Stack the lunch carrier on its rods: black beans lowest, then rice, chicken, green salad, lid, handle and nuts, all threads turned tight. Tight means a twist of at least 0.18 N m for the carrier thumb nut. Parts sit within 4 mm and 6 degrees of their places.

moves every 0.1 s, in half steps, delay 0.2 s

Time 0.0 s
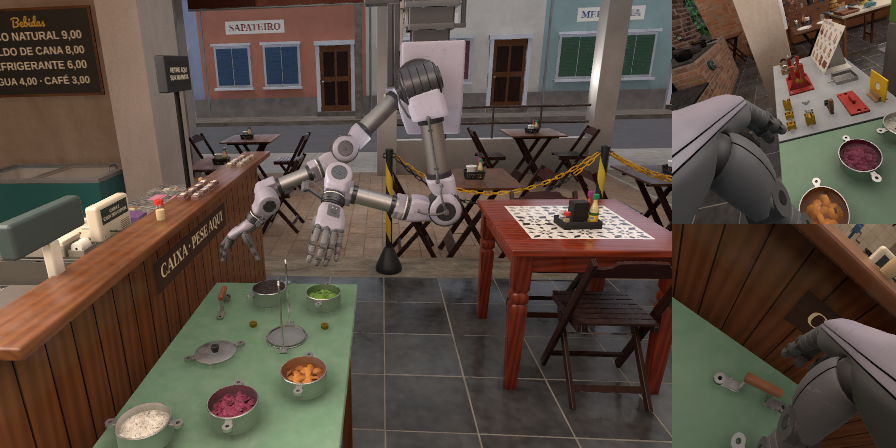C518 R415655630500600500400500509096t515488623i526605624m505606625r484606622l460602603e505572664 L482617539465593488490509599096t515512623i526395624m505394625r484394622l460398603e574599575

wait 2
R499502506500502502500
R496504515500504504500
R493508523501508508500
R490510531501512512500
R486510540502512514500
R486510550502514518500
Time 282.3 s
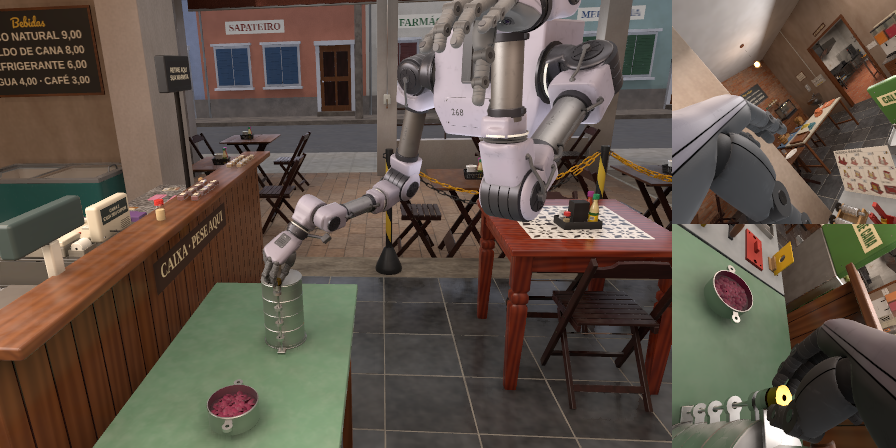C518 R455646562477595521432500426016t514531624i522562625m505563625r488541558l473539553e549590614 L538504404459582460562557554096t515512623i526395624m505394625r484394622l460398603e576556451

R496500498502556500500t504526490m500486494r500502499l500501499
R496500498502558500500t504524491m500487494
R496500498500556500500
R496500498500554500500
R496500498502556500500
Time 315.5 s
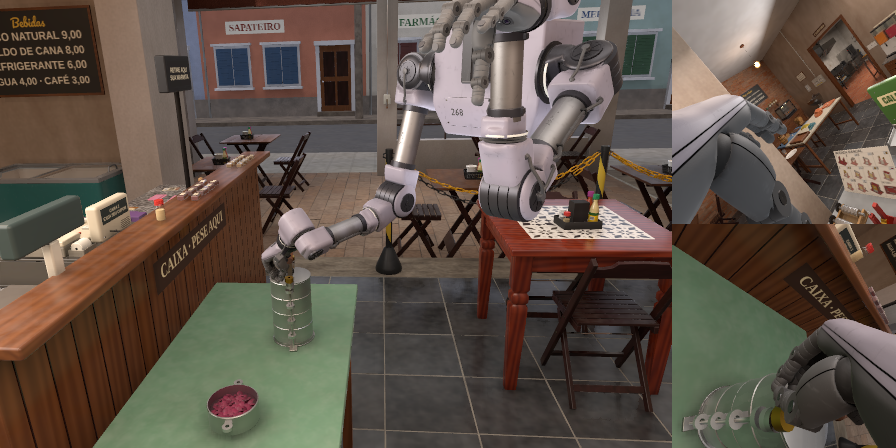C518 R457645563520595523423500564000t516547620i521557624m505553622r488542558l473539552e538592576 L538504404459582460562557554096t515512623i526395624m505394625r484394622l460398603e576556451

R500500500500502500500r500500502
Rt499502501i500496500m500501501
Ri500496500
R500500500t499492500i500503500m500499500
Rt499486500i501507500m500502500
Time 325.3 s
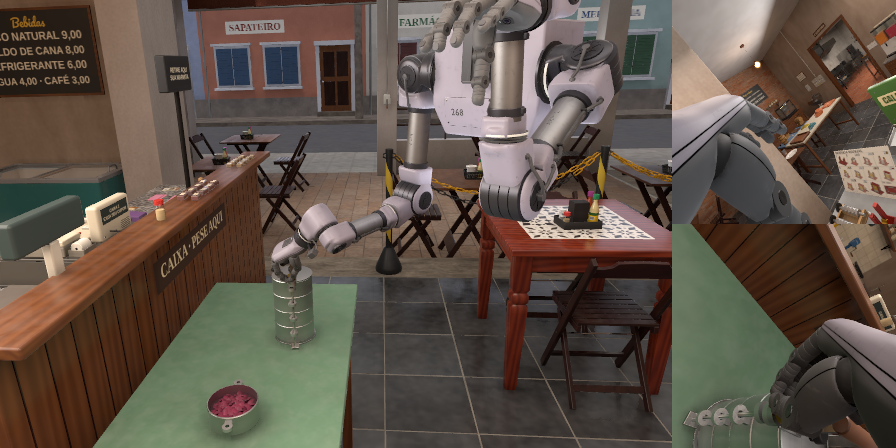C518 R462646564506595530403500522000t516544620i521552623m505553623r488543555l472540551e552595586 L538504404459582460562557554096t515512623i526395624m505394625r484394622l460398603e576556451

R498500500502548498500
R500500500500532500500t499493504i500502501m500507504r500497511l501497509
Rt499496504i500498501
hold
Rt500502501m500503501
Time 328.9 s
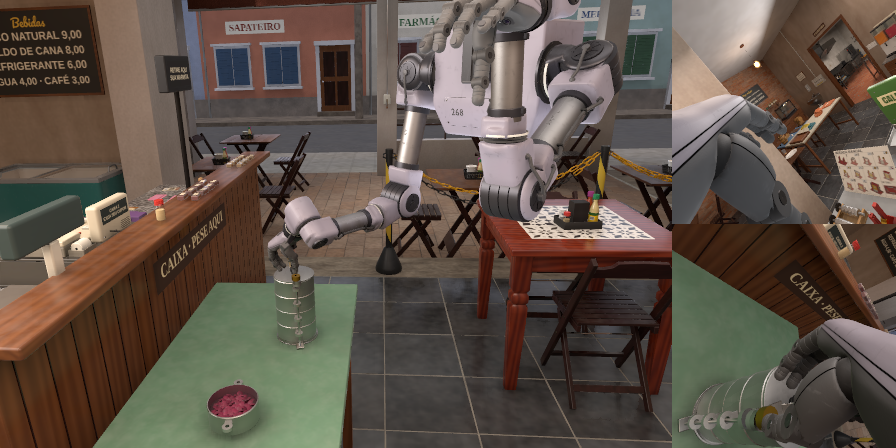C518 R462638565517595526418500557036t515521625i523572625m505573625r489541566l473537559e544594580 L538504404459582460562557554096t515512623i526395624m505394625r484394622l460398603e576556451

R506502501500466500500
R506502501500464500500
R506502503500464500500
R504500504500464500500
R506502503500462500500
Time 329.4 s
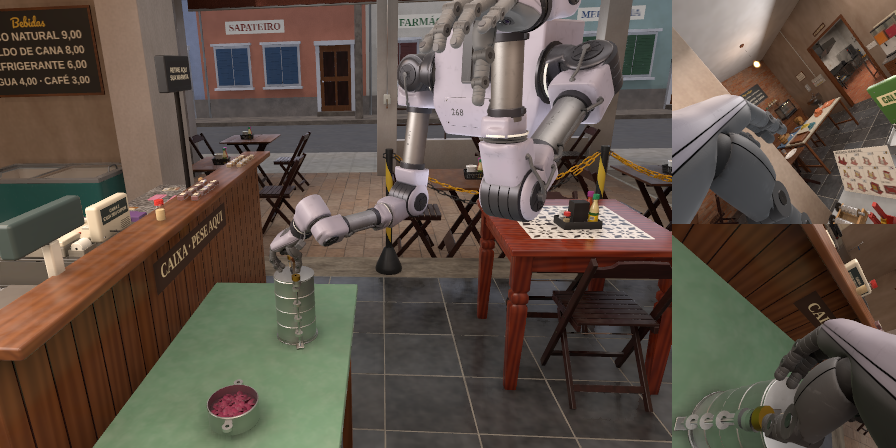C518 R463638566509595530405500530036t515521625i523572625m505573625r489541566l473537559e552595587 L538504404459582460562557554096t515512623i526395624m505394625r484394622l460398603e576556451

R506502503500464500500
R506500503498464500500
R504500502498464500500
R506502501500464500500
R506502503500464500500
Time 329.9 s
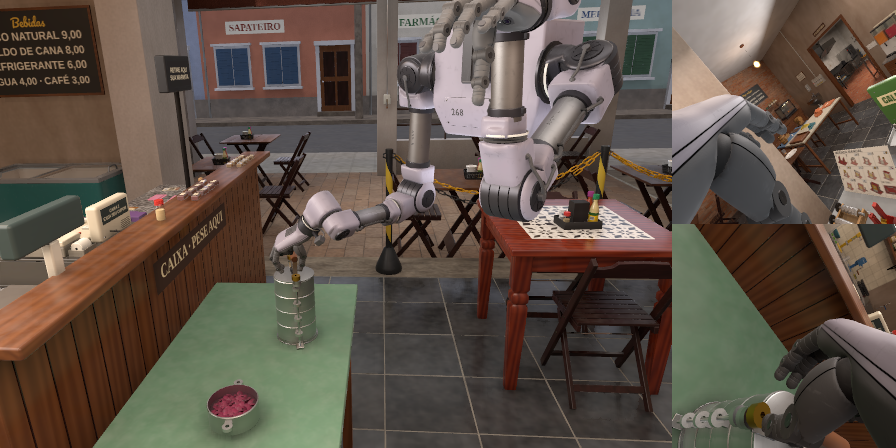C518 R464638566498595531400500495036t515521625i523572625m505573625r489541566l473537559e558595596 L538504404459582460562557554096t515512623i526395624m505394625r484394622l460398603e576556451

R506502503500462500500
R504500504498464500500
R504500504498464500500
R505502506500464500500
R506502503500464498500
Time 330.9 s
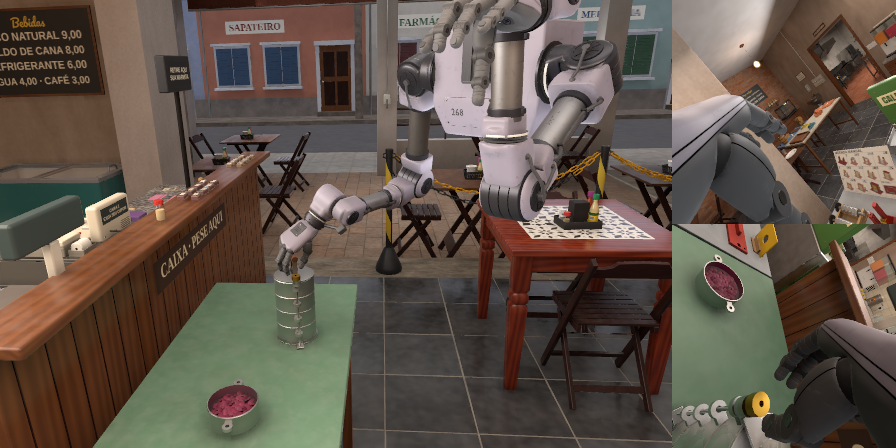C518 R466639567479595523427500432036t515521625i523572625m505573625r489541566l473537559e559588620 L538504404459582460562557554096t515512623i526395624m505394625r484394622l460398603e576556451

R504500504500462500500
R504502504500464498500
R505502506500466498500
R504500504498474500500
R502500502498484500500
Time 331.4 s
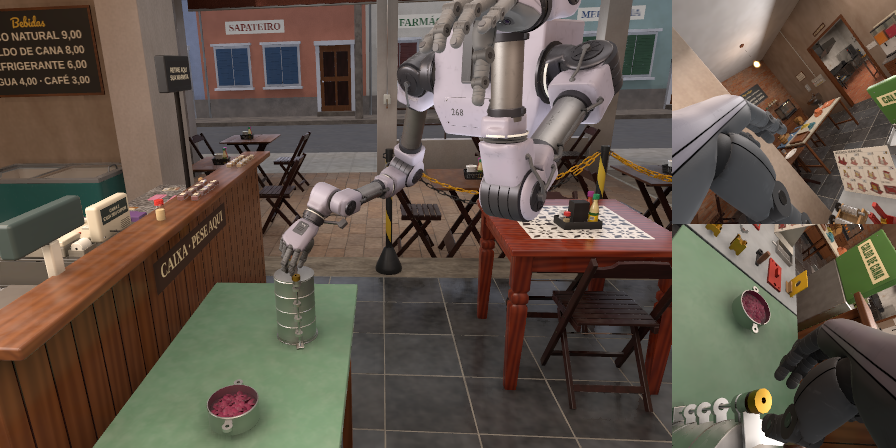C518 R467639568472595515454501411036t515521625i523572625m505573625r489541566l473537559e553582633 L538504404459582460562557554096t515512623i526395624m505394625r484394622l460398603e576556451

R500500500500490500500
hold
hold
hold
hold
R502514500500502498500t500504500i500497500m500496500
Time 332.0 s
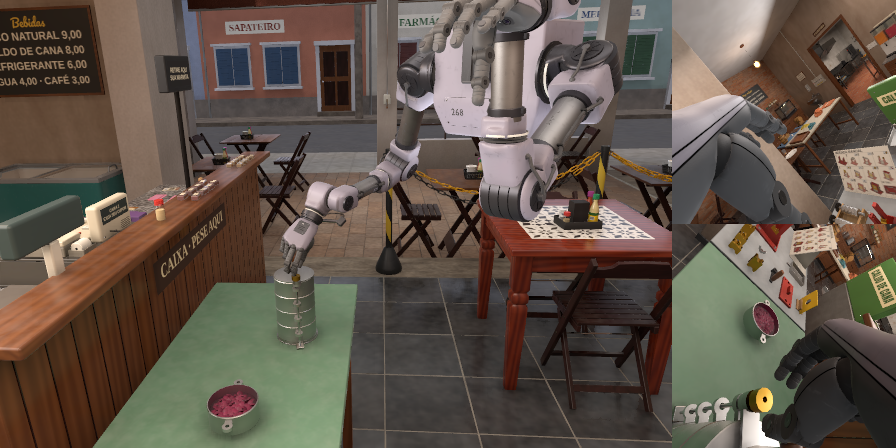C518 R468639568471595512462500407036t515521625i523572625m505573625r489541566l473537559e551579636 L538504404459582460562557554096t515512623i526395624m505394625r484394622l460398603e576556451

R502526500t501505499i500498500m500498499
R502530500t501513497i500495499m500494498r500500498l500500498
R500526500t500501500i500498500m500498500r500499500l500501500
R502516500t500504500i500498500m500498500
Rt501509498i500496499m500496499r500500498l500500498
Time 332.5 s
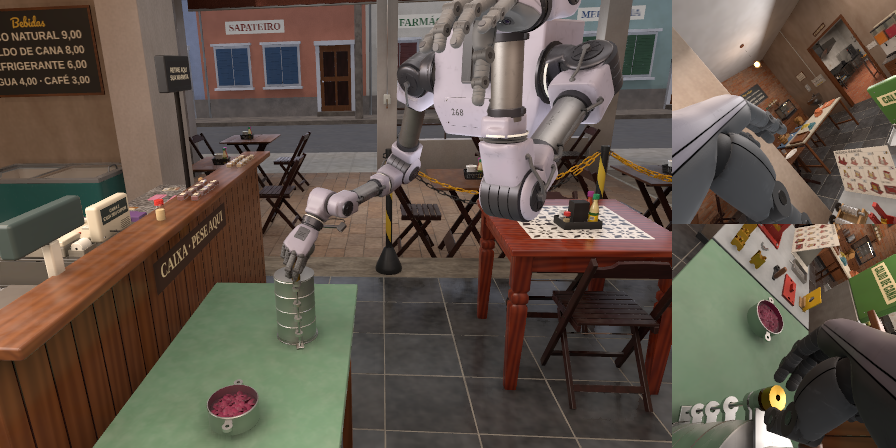C518 R468645569472595512461500408024t515529623i522568625m505567624r489540565l473538558e553582632 L538504404459582460562557554096t515512623i526395624m505394625r484394622l460398603e576556451

Rt500497500i500500501m500501500r500500501l500499501
Rt500495501i500501501m500502501r500500501
Rt500502500i500499500m500499500l500500501
Rt502519495i499492497m500492497r500501498l500501498
Rt503532488i499485495m500485494r500500497l500500497
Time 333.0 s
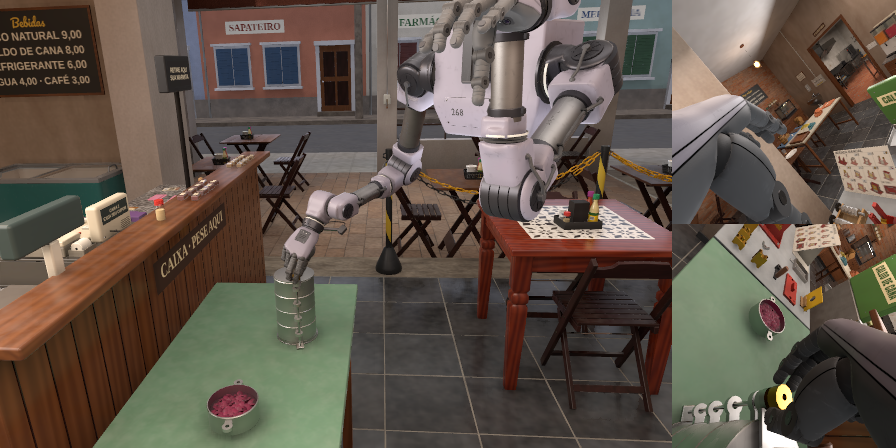C518 R468646568472595512461500408026t515527624i522568626m505568625r489540566l473537560e553582632 L538504404459582460562557554096t515512623i526395624m505394625r484394622l460398603e576556451

Rt500500501i500501500m500501500r500500501l500500501
R498500498t501512497i500495499m500495499r500499500l500500501
Rt503525490i499488497m500489496r500501498l500501498
Rt504533485i499484495m500485494r500500497
Rr500500497
Rt504533485i499483495m500484494r500500497l500500498
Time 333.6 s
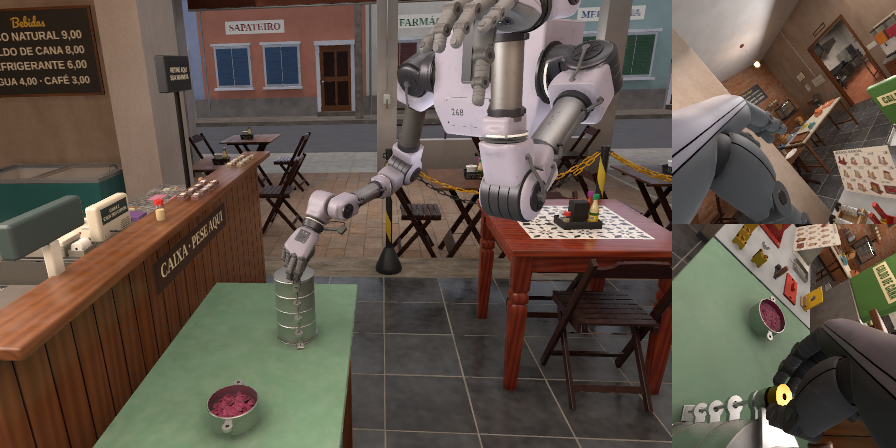C518 R468646569472595512461500408017t515532624i522564625m505565624r489540563l473538556e553582632 L538504404459582460562557554096t515512623i526395624m505394625r484394622l460398603e576556451

Rl500500498
Rt505533485r500500497
R500500498500502500500i499484494r500501497l500501498
R500500498500512500500
R498500496500524500500
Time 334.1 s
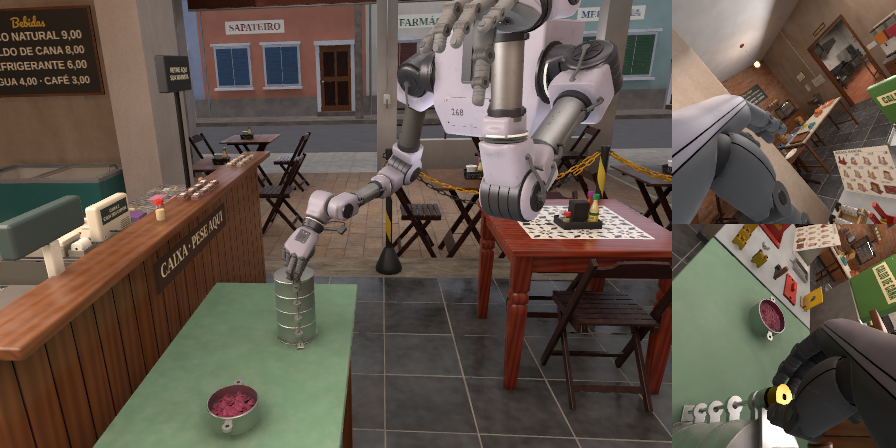C518 R468646569472595512461500408017t514532624i522563625m505564625r489540559l473538554e553582632 L538504404459582460562557554096t515512623i526395624m505394625r484394622l460398603e576556451

R498500496500540500500t506534484m500485493r500501498l500501498
R498500496500552500500
R498500496500556500500
R496500496502556500500t505528488i499488496r500501500
R496500498502556500500t506531485i499487495m500482492r500501500
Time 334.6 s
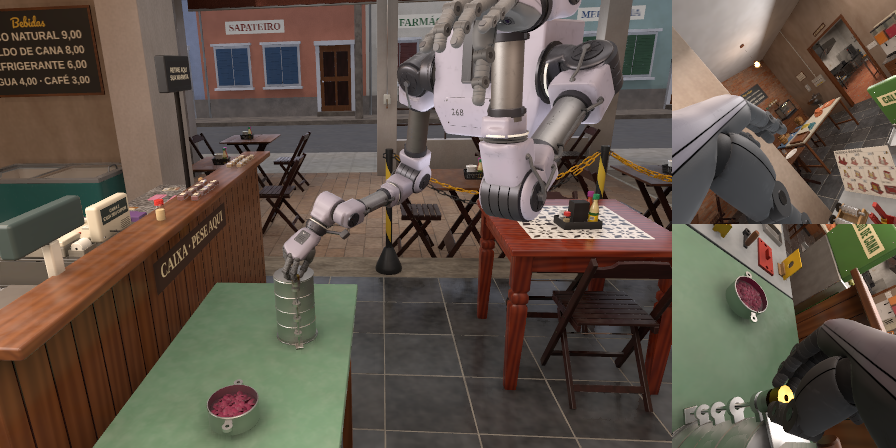C518 R468646568478596520433500426015t514534623i522561624m505565625r488542556l472540551e559587624 L538504404459582460562557554096t515512623i526395624m505394625r484394622l460398603e576556451

R498500498502558502500
R496500500502558502500t508531485i499489496
R496500500500558500500i499490496m500480491
R496500504502558500500t503524489i499494498m500476489
R496500502502556500500t501519491i499493497
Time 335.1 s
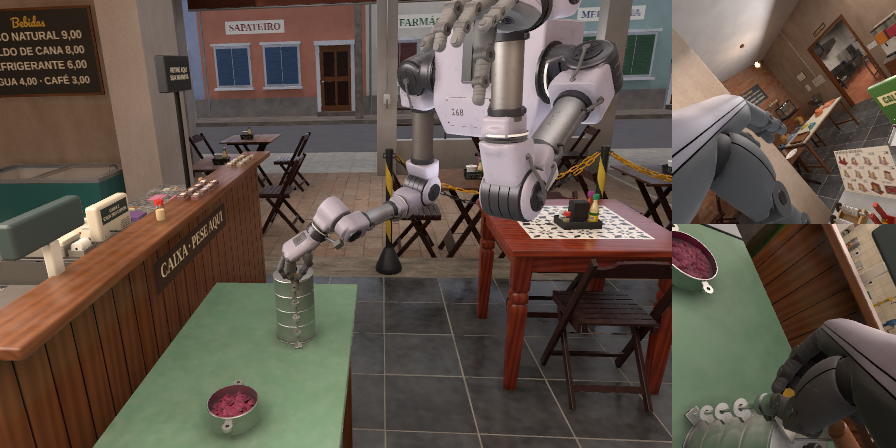C518 R468646567493596528403500476003t518543620i521553622m505567625r488543556l472540551e563593603 L538504404459582460562557554096t515512623i526395624m505394625r484394622l460398603e576556451

R496502502502556498500
R496502504502556498500t502523488i499491496m500484493
R496500502502558500500i499491497
R498500500500556500500t503520489i499488496m500495499
R498502500500546500500t499488505i501506502m500509505r500499502l500499502
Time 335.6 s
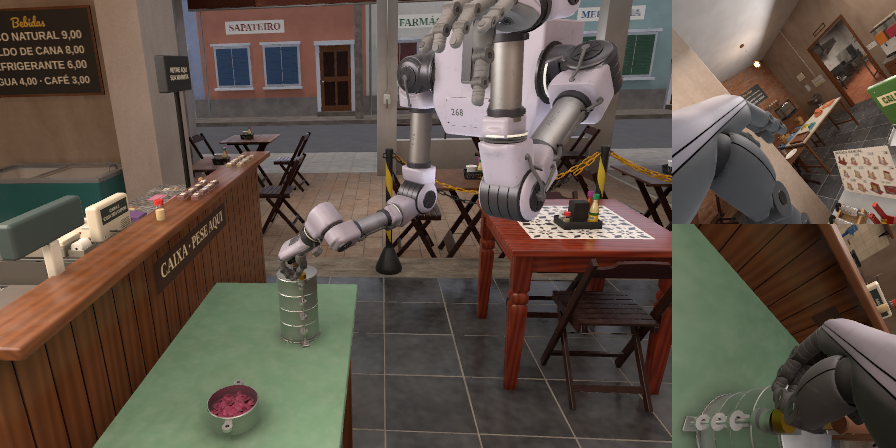C518 R467646567509595529404500529000t516548619i521556623m505551620r488543556l472540551e556595589 L538504404459582460562557554096t515512623i526395624m505394625r484394622l460398603e576556451

R500502500t499491505i500503502r500497510l501497509
R502502500500506498500t499494505i500500502l501498508
Rt499500502
R498498500500500500500t500503501i499495500
Ri499494500r500500501
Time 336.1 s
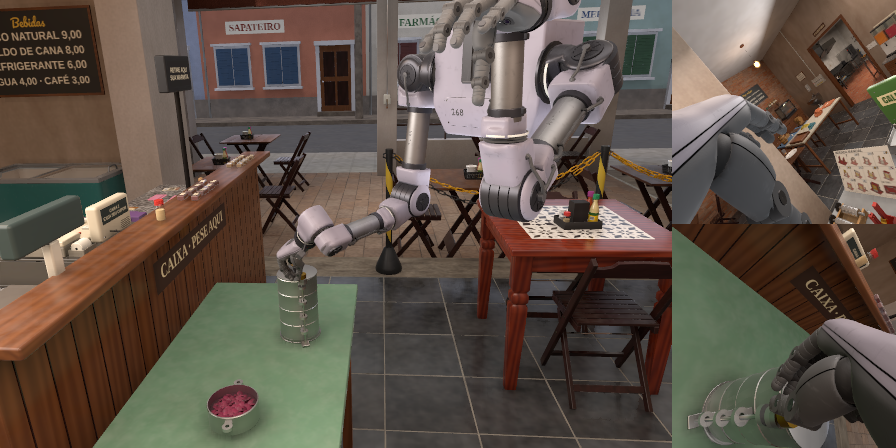C518 R467646567515595526412501548003t515541625i521558626m505560625r489540565l473538559e551595585 L538504404459582460562557554096t515512623i526395624m505394625r484394622l460398603e576556451

R500500500t501503499i500495499
Rt500500499i500499499
Rt500493500i501508501m500504501
R500502500500498500500t500485500i501515501m500508500
Rt500483500i501514500m500509500
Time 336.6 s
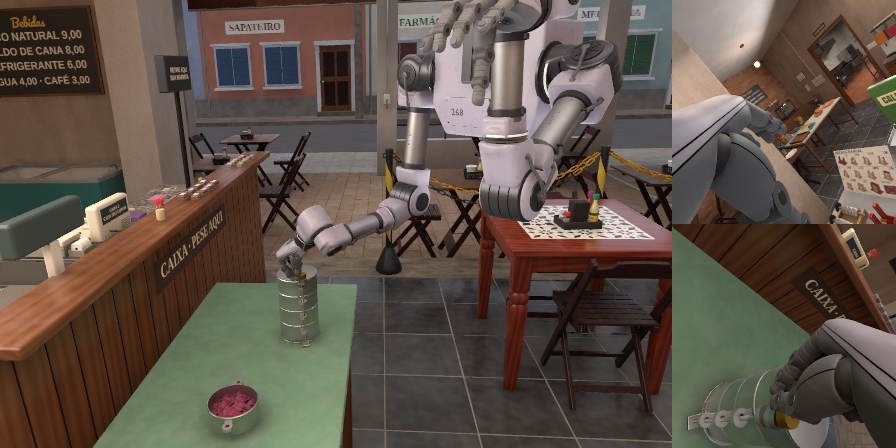C518 R467646567515595526412501548000t515542624i521554625m505560625r489540566l473538559e551595585 L538504404459582460562557554096t515512623i526395624m505394625r484394622l460398603e576556451

hold
hold
hold
hold
hold
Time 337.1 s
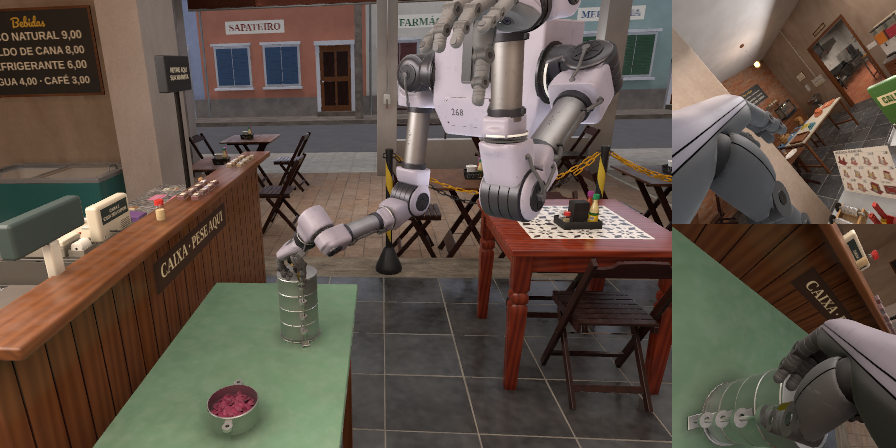C518 R467646567515595526412501548030t515524624i522569626m505570625r489540566l473538559e552595585 L538504404459582460562557554096t515512623i526395624m505394625r484394622l460398603e576556451

hold
R500484500
R500468500
R500462500
R500468500
R500480500
hold
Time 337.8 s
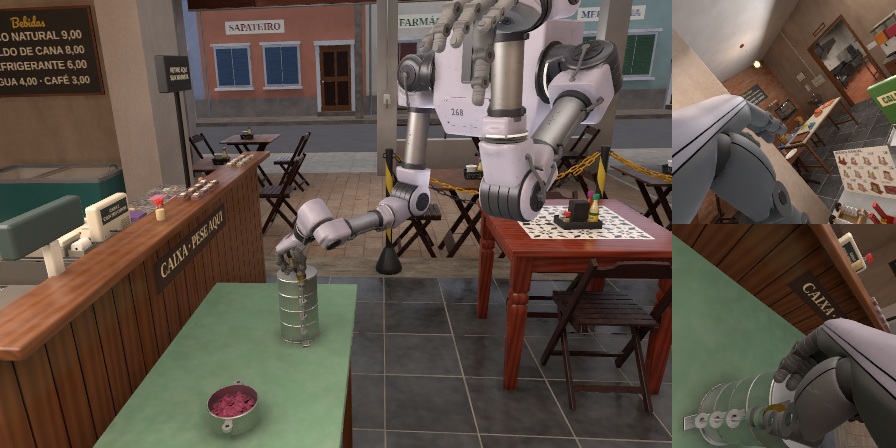C518 R467639567515595526412501548030t515524624i522569626m505570625r489540566l473538559e552595585 L538504404459582460562557554096t515512623i526395624m505394625r484394622l460398603e576556451

hold
hold
Rt500497500i500503500m500503500
hold
Rt500497500
hold
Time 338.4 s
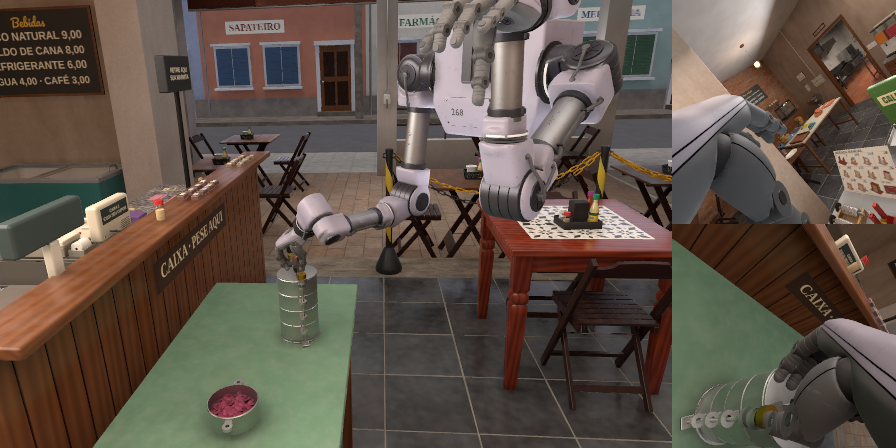C518 R467638567515595526412501548033t515523624i523571626m505571625r489540566l473538559e551595585 L538504404459582460562557554096t515512623i526395624m505394625r484394622l460398603e576556451

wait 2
R502500500500496500500
R502500502500486500500
R504502504500476500500
R504502502500468500500
R504502502500464500500
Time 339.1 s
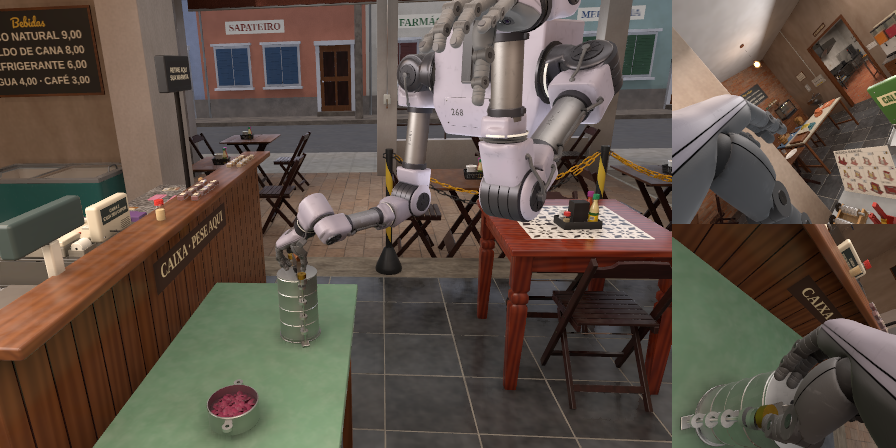C518 R467638567513595527409501541036t515521624i523572626m505573625r489540566l473538559e554595587 L538504404459582460562557554096t515512623i526395624m505394625r484394622l460398603e576556451

R504500504500460500500
R506500503500462500500
R506502503500462500500
R504502504498462500500
R505502506498462500500
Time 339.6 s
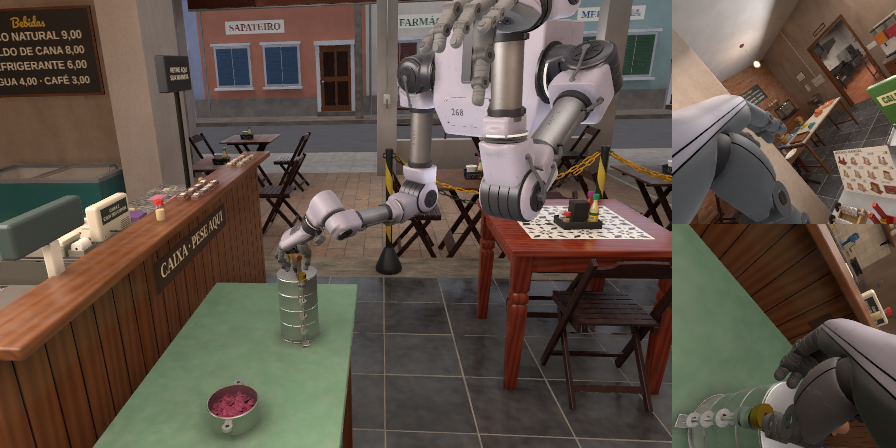C518 R468638568504595530401501511036t515521624i523572626m505573625r489540566l473538559e560595594 L538504404459582460562557554096t515512623i526395624m505394625r484394622l460398603e576556451

R507500505500462500500
R506500503500462500500
R504502504498462500500
R505502506500460500500
R505502506500462500500
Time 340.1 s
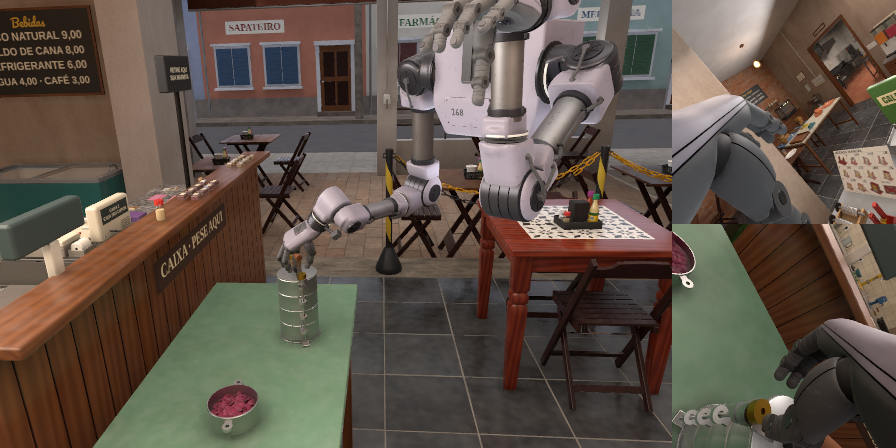C518 R469639569492595529404501471036t515521624i523572626m505573625r489540566l473538559e564592608 L538504404459582460562557554096t515512623i526395624m505394625r484394622l460398603e576556451

R504502504498462500500
R504500504498462500500
R507500505500462500500
R504500504500462500500
R505502506498462500500
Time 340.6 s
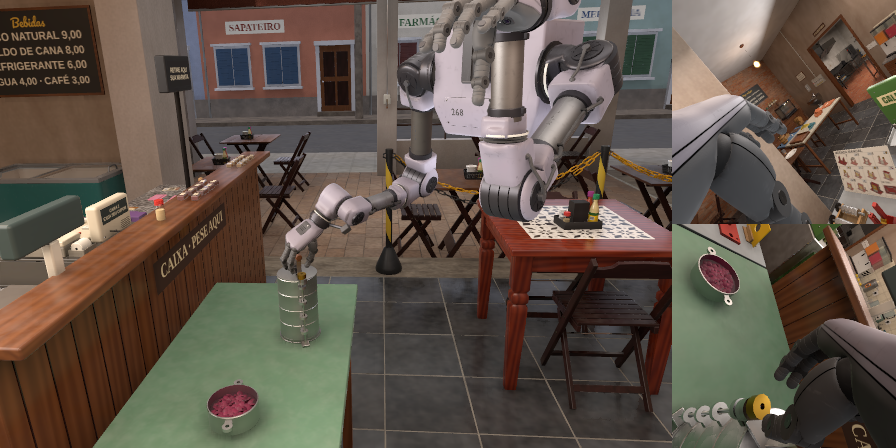C518 R470639570483595525419501441036t515521624i523572626m505573625r489540566l473538559e563588619 L538504404459582460562557554096t515512623i526395624m505394625r484394622l460398603e576556451

R505502506498462500500
R505502506500462500500
R505500506500462500500
R503500506498464500500
R502502504498468498500
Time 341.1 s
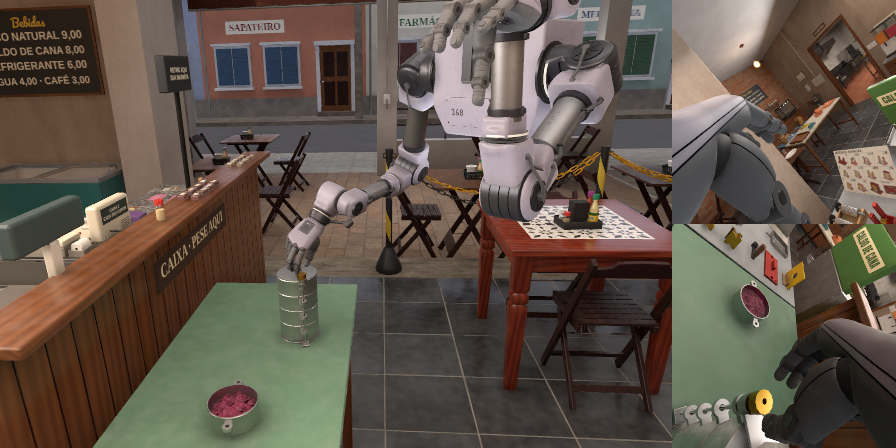C518 R471639571474595516449501414036t515521624i523572626m505573625r489540566l473538559e557580636 L538504404459582460562557554096t515512623i526395624m505394625r484394622l460398603e576556451

R502500502500476498500
R502500502500486500500
hold
hold
hold
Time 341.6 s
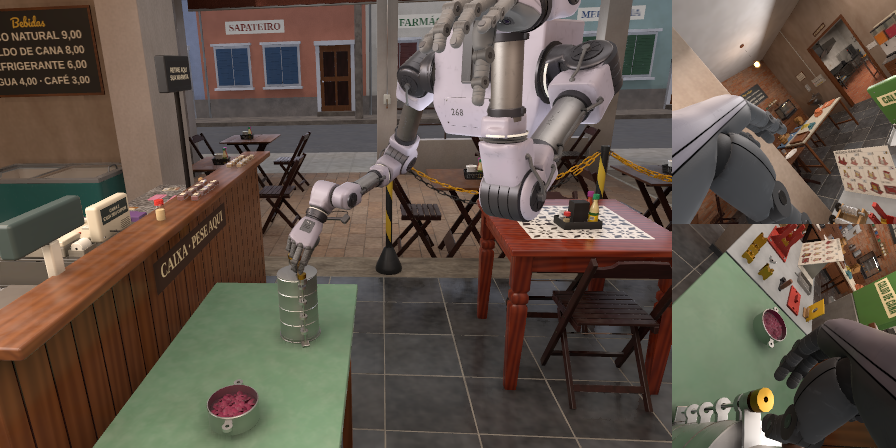C518 R472639571471595509470500405036t515521624i523572626m505573625r489540566l473538559e551575642 L538504404459582460562557554096t515512623i526395624m505394625r484394622l460398603e576556451

R500512500500498500500t500504500i500496500m500497500
R500526500i500497500m500499500
R502530498t501513498i499493499m500495499r500500498l500500499
R502526500500498500500t500501500i500499500m500498500r500501500l500500501
R500514500t500504499i500497499m500497499r500500499l500499500
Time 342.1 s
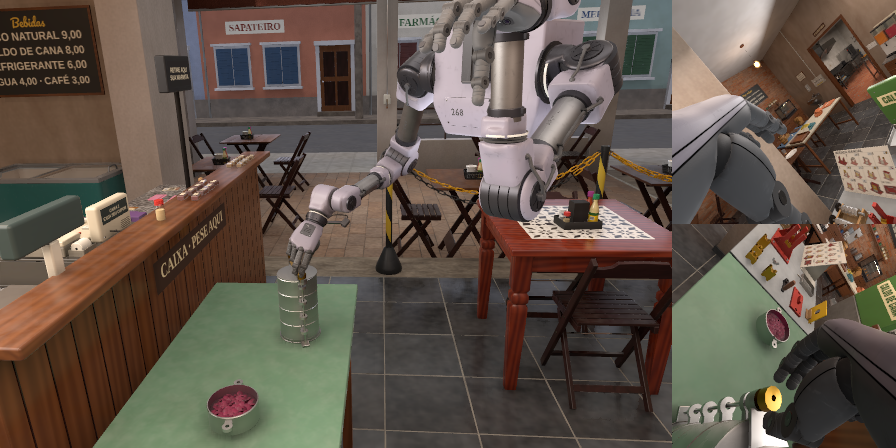C518 R472643571471595509471500404031t515524624i522569626m505571625r489540566l473538559e552576640 L538504404459582460562557554096t515512623i526395624m505394625r484394622l460398603e576556451

Rt500496501i500502500m500500501r500500501l500500501
hold
R500500500
Rt500501500i500499500m500499500
Rt500506500i500496500m500495500
Rm500495500
Rt500505500i500496500m500495500
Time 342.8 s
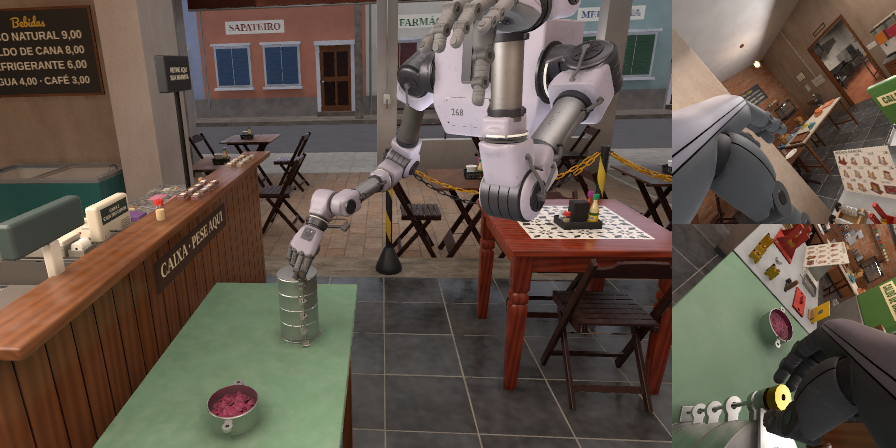C518 R472646571471595509471500404027t515526625i522568625m505568625r489540566l473538560e553578638 L538504404459582460562557554096t515512623i526395624m505394625r484394622l460398603e576556451

Rt500499500i500496500m500494500
Rt501508497i500497499m500496498l500500499
Rt502523492i499491497m500491495r500500497l500500497
Rt504535485i499486494m500486492
Rt505536484i499484494m500484492r500500497l500500497
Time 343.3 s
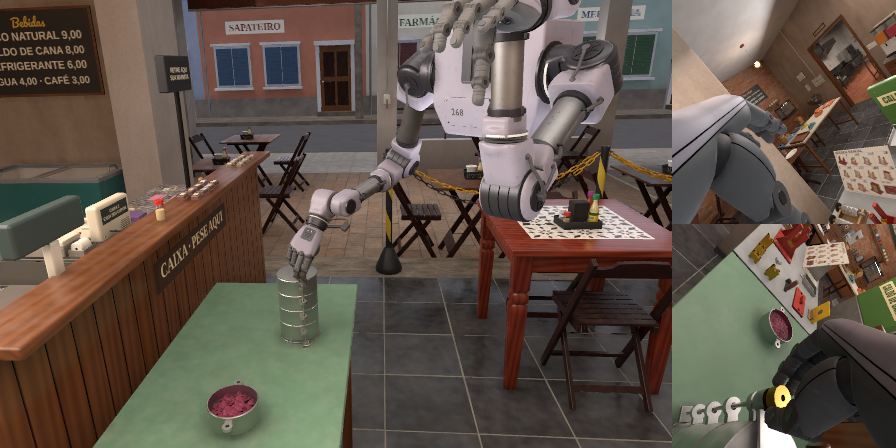C518 R472646571471595509472500404019t515529624i522564625m505563626r489540566l473538559e553578638 L538504404459582460562557554096t515512623i526395624m505394625r484394622l460398603e576556451

Ri499483494r500500497l500500498
Rl500500498
Rr500500497l500500498
Rr500500497l500500498
R500500498500502500500
